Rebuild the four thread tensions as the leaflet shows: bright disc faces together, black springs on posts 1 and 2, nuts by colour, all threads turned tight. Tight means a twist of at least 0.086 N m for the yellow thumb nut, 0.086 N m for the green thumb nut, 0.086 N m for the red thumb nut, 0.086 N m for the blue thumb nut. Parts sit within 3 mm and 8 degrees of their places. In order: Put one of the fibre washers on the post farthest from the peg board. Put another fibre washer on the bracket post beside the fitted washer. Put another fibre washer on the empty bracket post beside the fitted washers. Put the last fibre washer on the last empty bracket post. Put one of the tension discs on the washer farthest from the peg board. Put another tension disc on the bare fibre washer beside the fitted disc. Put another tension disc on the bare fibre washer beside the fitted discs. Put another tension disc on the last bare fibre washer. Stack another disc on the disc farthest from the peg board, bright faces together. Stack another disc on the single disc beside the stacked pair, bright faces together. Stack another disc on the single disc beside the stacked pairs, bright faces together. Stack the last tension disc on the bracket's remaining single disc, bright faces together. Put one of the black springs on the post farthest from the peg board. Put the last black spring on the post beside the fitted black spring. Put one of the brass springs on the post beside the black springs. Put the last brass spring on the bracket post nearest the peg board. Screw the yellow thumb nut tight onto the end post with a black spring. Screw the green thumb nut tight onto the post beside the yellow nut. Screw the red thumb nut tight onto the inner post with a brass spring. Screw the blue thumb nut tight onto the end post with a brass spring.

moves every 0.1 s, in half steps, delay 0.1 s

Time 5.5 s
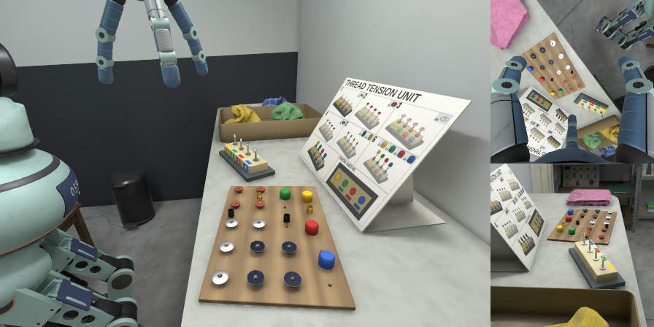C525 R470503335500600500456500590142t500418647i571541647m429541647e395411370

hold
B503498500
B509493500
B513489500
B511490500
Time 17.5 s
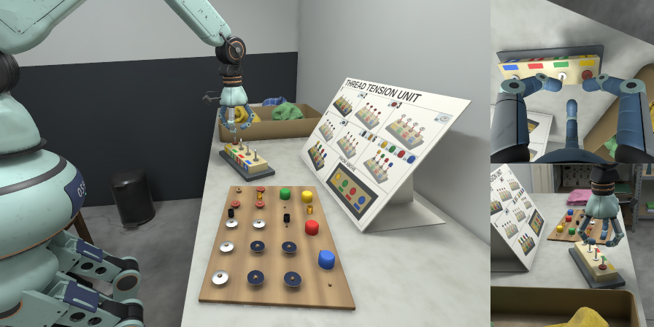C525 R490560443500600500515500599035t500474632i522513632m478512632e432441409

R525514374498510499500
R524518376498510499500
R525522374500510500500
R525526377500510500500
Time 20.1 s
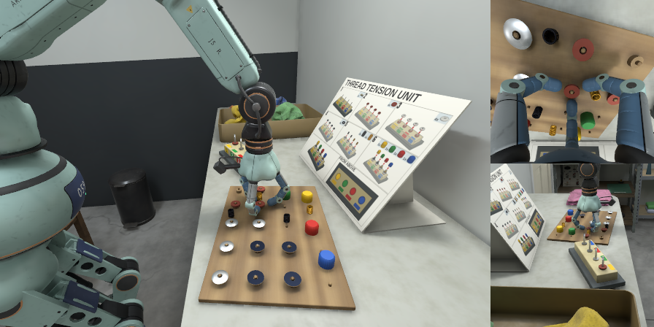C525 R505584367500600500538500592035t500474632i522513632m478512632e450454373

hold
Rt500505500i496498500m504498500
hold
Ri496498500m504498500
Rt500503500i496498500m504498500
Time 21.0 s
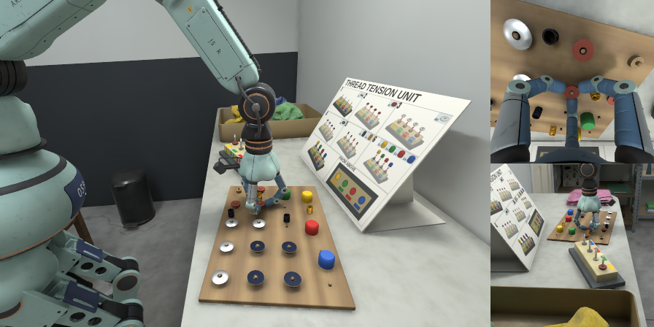C525 R505584367500600500538500592021t500481633i516509633m484509633e450454373

Rt500502498i496498496m504498496
Ri496498497m504498497
R500494500t500504499i496498498m504498498
R500482500
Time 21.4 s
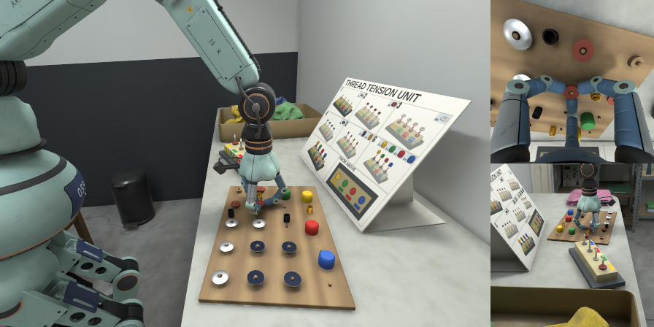C525 R505584367500600500538500592020t500481632i515509632m485508631e450454373

R497468508500498500500t500503499
R496458521500496500500i496497498m504497498
R494452548500494500500
R490454576500490500500
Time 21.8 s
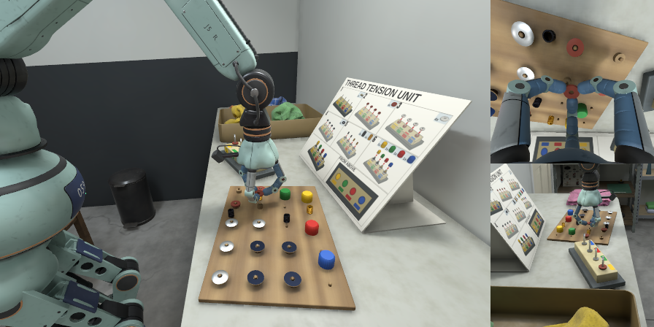C525 R504577371500600500536500593020t500481632i515509632m485508632e447450375

R485458599500488500500
R482462611500488500500
R480466615501488503500
R482470619502488501500
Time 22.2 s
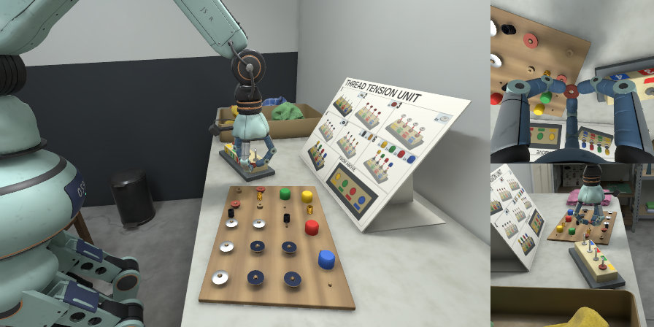C525 R501568393500600499528501596020t500481632i515508632m485508632e441443385

R483472617500488500500
R482476619500488500500
R480482618502488501500
R482486619502488501500
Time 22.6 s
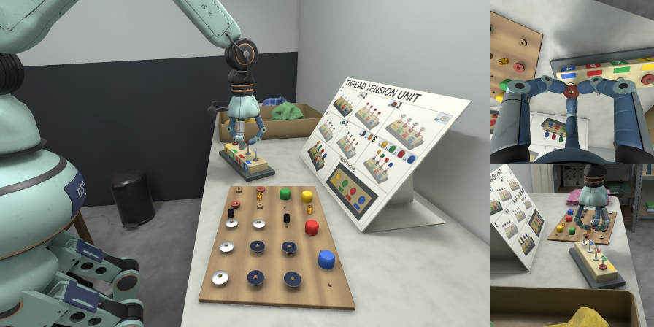C525 R497562419500600499519501598020t500481632i515508632m485508632e436440397

R486496602502490501500
R487508584502488501500
R492516554502490501500
R496522526500492500500t500504498i497498499m503497499
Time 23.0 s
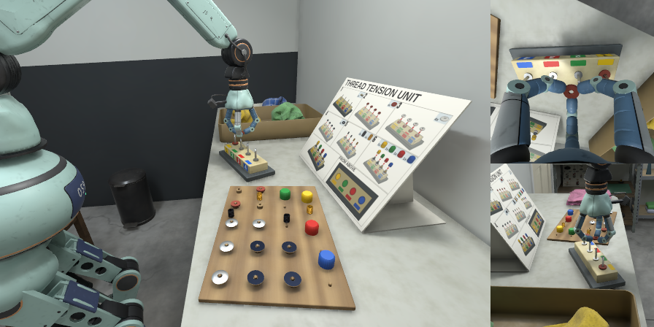C525 R493562440500600499510501599020t500481632i515508632m485508632e434443408

R499520506501494498500
R499512502
hold
R500502500
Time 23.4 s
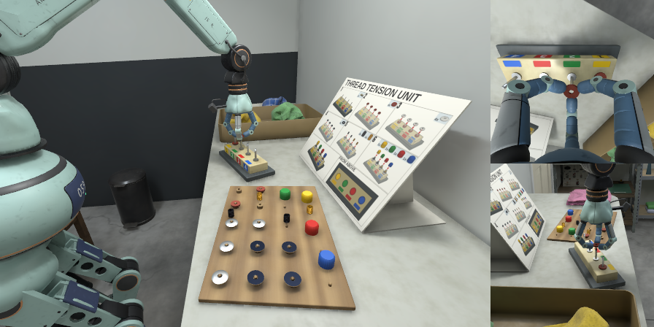C525 R493566442500600500507500600020t500481632i515509633m485508633e435446410

hold
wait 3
R500502500
hold
R500504500
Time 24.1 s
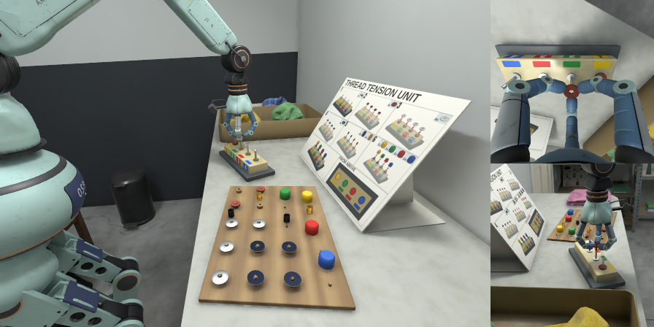C525 R493566442500600500507500600020t500481632i515509633m485508633e435446410

R500506500
R501510498
R503510499
R502506501
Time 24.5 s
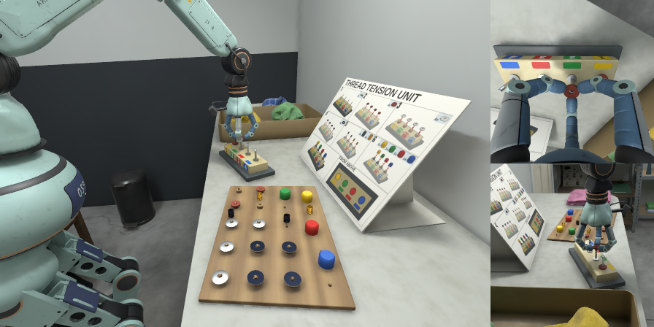C525 R493568442500600500507500600020t500481632i515509633m485508633e436447410

hold
hold
R500510500
R500522500
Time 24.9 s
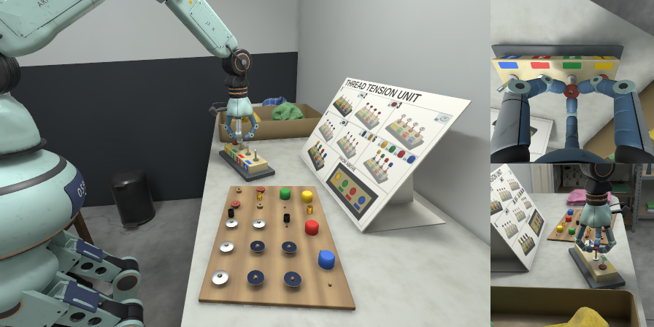C525 R493569442500600500507500600020t500481632i515509633m485508633e436448411

R502530501
R502532501
R500524500
R500514500
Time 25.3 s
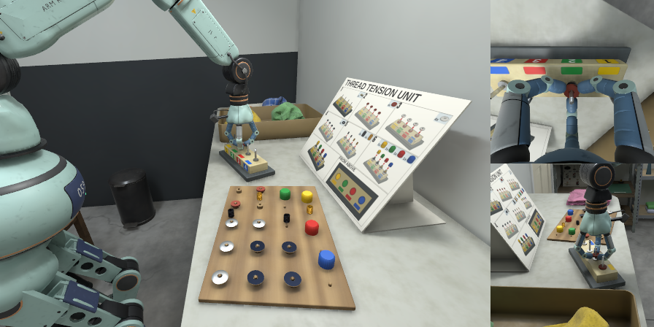C525 R493574442500600500507500600020t500481632i515509633m485508633e438451412

R500506500
hold
hold
Rt500503498i498498498m502498498
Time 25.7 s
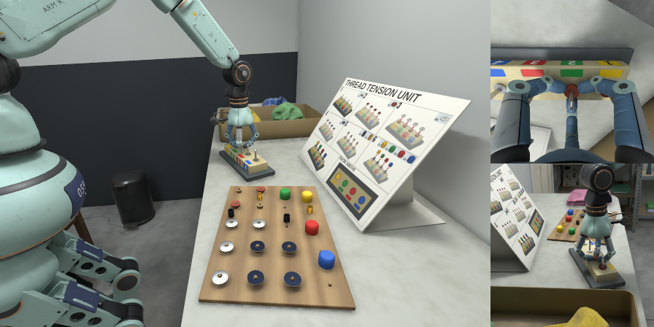C525 R493576442500600500507500600020t500481632i515509633m485508633e438452412

Rt500501499i499499499m501499499
Rt500499500i501501500m499501500
R500498500t500497500i503502500m497502500
R500488500t500495500i504503500m496502500
R500474500t500494500i506503500m494504500
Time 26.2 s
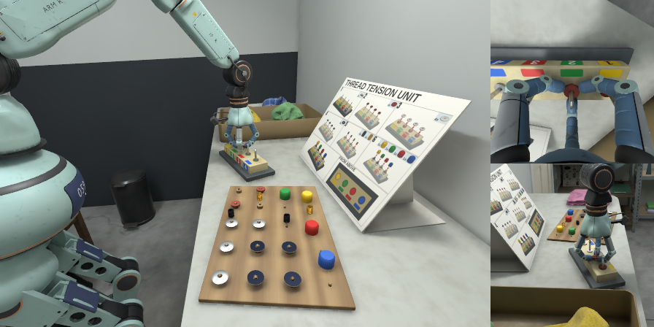C525 R493575442500600500507500600026t500478633i518510633m483510633e438451412

R500458500t500497500i504502500
R498448496501500503500m497502500
R485452486501494503500
R474466470500486500500
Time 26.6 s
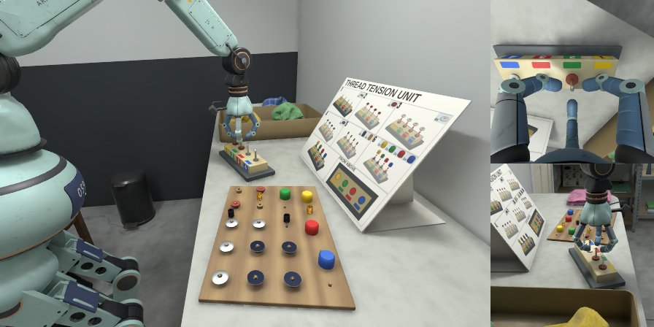C525 R493566441500600500506500600034t500475633i522512633m478513633e436447410

R468482438500478500500
R472496409500472500500
R485508392500468500500
R501516382499468502500
